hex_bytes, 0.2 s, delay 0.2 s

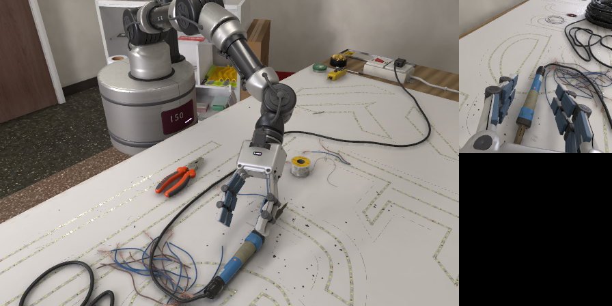R 24 499 512, -30 57 -76, -87 16 46, 71. Camera 585, 0 56 83, 100 1 0

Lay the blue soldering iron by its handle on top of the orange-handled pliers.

79D8068AC7ED807811A0C
